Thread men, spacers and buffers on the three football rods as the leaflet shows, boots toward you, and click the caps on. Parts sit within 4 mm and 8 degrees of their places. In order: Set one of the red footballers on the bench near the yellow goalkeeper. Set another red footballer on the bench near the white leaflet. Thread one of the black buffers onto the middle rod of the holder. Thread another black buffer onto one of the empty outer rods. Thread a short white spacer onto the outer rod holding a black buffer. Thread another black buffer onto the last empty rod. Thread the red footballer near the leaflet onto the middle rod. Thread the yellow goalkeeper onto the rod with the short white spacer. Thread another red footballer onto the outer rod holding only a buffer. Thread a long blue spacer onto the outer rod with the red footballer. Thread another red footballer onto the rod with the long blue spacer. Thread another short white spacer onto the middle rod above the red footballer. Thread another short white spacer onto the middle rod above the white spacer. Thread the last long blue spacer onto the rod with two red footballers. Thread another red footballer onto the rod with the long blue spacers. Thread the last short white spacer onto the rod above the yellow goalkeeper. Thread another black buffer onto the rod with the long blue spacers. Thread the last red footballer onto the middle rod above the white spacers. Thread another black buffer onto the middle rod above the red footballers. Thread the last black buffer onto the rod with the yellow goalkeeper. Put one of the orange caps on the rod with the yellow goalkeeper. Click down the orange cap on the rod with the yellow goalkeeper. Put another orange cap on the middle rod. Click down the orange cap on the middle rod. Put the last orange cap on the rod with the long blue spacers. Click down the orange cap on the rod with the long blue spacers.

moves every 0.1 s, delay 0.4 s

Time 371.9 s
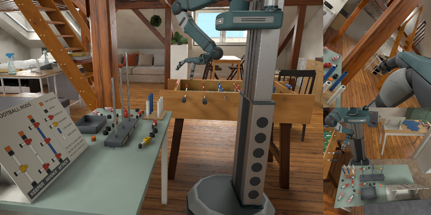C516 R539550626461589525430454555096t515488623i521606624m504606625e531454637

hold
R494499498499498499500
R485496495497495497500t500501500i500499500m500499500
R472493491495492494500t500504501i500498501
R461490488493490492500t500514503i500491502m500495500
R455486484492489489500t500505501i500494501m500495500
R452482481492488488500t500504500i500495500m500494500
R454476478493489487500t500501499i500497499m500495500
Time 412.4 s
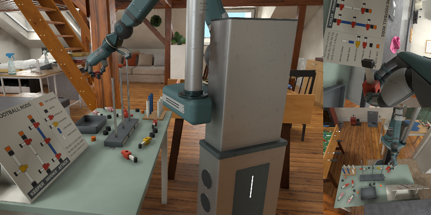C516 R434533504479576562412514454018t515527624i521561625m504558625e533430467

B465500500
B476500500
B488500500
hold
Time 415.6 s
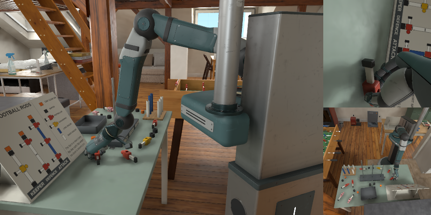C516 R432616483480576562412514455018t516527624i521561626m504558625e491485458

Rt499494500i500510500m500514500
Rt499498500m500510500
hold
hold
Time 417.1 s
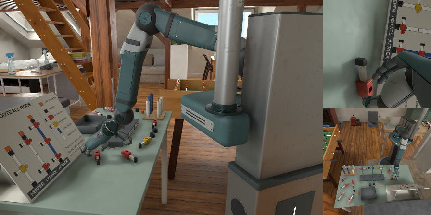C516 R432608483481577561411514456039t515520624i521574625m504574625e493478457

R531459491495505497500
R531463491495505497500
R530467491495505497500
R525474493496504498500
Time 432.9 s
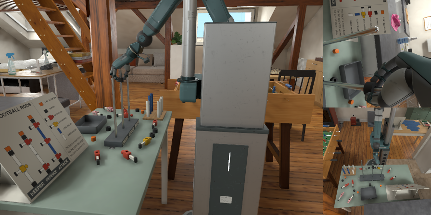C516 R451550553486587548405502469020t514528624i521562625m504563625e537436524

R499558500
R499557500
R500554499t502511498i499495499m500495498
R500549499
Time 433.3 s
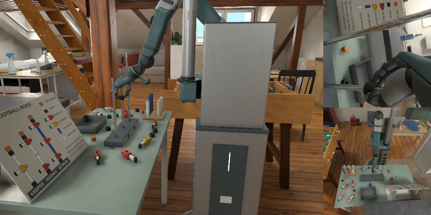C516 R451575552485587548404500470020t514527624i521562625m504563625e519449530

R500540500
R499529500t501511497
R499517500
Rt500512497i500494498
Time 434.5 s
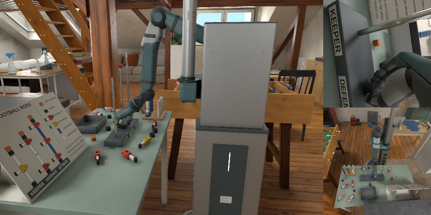C516 R450609553485587548405500470024t515525624i521564625m504563626e501475535

R501500500
Rt500501500
Rt500501500
R500500500
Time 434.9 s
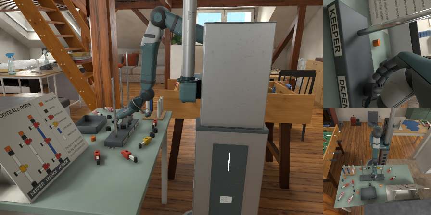C516 R450609553485587548405500470043t515517624i521575625m504575625e501475535

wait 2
R504497490500498500500
R508494481499497500500
R512491478497499501500
R514488481495502502500t500499500i500501500m500501500
R521481489494505500500
R525473495494506499500
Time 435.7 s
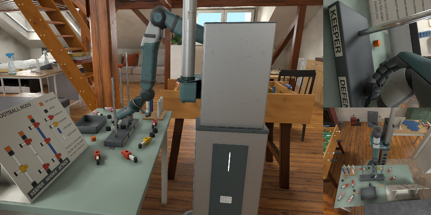C516 R451608550484587547405500469042t515518624i521575625m504575625e501473532

R524465500495506497500
R518460501496505496500
R507454499498502496500
R499449496499499497500
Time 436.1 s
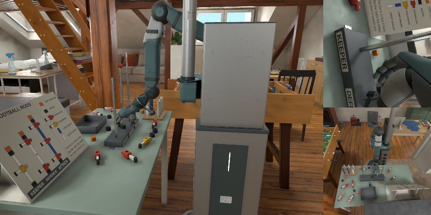C516 R458602543485590542404496472043t515518624i521576625m504576625e506464530

R495445496501498498500
R495444498501498499500
R496445500502498500500
R496446501502497501500
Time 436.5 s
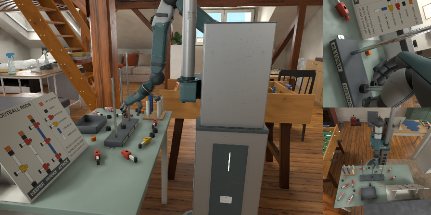C516 R464584542490592538403499477044t515517624i521576625m504576625e521447526

R495445501503497501500
R493445501502497501500
R492446502502497501500
R491446502502498501500
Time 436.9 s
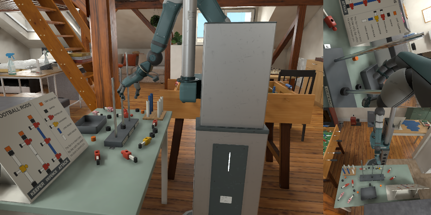C516 R462561542490591539404500474044t515517624i521576625m504576625e540434521

R490447505502498501500
R489447508503499501500
R488448512
R488449515502501501500
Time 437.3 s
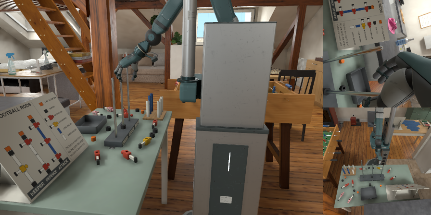C516 R459538542487590542405500470044t515517624i521576625m504576625e557428517

R489451516502501501500
R491455515502501501500
R492464512
R494474510501500500500
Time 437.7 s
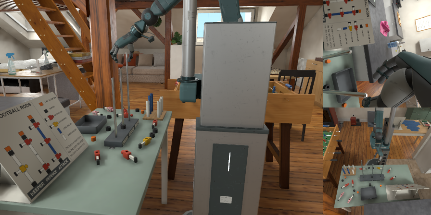C516 R454513547485588545405500469044t515517624i521576625m504576625e565427516

R497486506501500500500
hold
R501499501
hold
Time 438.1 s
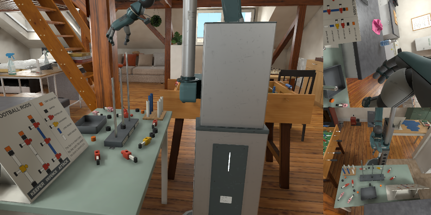C516 R451499551485587547405500470044t515517624i521576625m504576625e567426516

hold
B506500503
B516500507
B528500513
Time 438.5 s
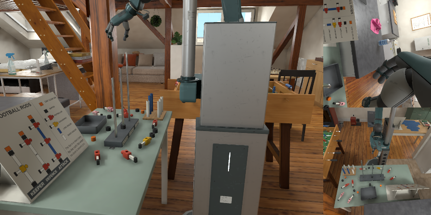C516 R450496552485587548405500470044t515517624i521576625m504576625e567426516

B538501518
B548501523
R499500499 B556501525
B562502528
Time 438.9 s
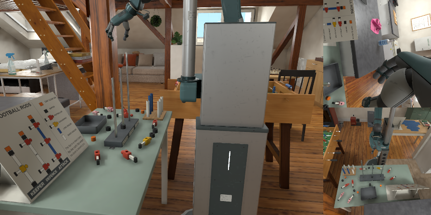C516 R450496556484587548405500468044t515517624i521576625m504576625e568426521

B566502531
B569502531
B569502530
B567502531
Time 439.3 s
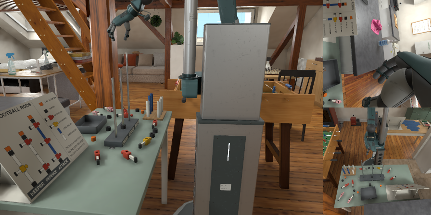C516 R449496569481587546408500461044t515517624i521576625m504576625e569426543

B562502528
B557502525
B549501522
B540501517
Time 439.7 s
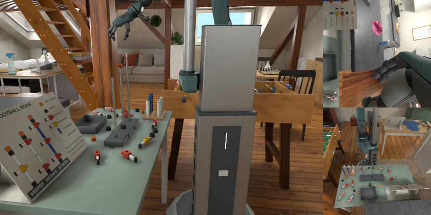C516 R446496586477587544412500453044t515517624i521576625m504576625e568426571

R501500500 B530501513
B519500508
B507500504
B500500512
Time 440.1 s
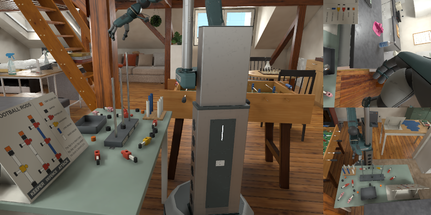C516 R443496599474587542415500447044t515517624i521576625m504576625e566426591

B499500530
R500500498 B500500549
B500500560
B500500563
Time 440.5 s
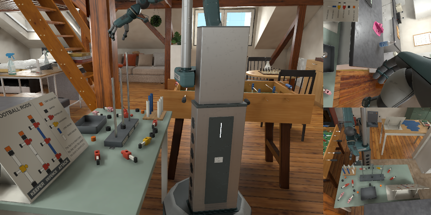C516 R443496600473587542416500446044t515517624i521576625m504576625e565426596

B500500558
B500500545
B500500527
hold
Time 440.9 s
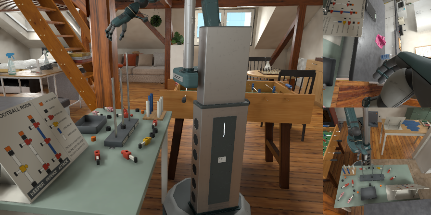C516 R441496579467587537426500433044t515517624i521576625m504576625e563426594

R500500501
hold
hold
hold
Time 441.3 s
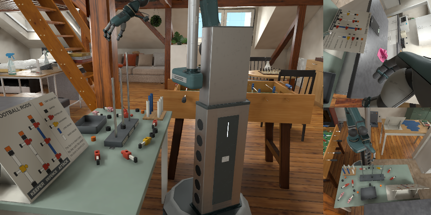C516 R442496566463587534432500426044t515517624i521576625m504576625e561426593

R496510499
R491522499
R486534498
R483541497
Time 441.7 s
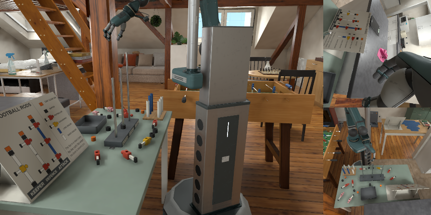C516 R442496567463587534432500427044t515517624i521576625m504576625e562426593

R482547497
R483550497
R484552497500500500500
R486551497
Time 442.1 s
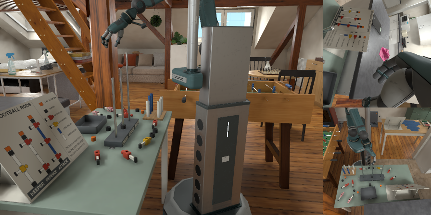C516 R437509566464587534432500427044t515517624i521576625m504576625e553428591

R490547498
R495543499
R499538500
R500535500
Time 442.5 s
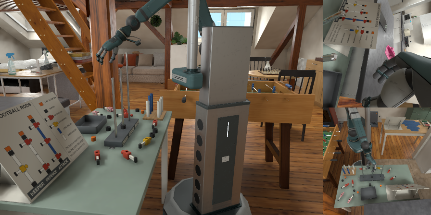C516 R430530566464587535432501427044t515517624i521576625m504576625e537433587

R500533499
R500533499
R501533500
R501533500
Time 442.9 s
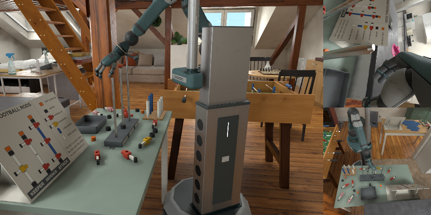C516 R428547565464587535432501427044t515517624i521576625m504576625e527438585

R501533500
R500533500
R500533500
R500533500
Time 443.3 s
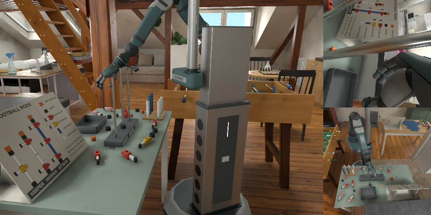C516 R428561565464587535432501427044t515517624i521576625m504576625e518444583

R501533500
R501533500
R500533500
R500533499
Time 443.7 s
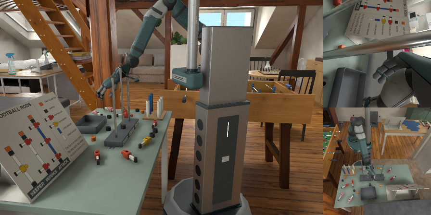C516 R428575565464587535432501427044t515517624i521576625m504576625e510453581

R500533499
R501532500
R501528500
R500523500
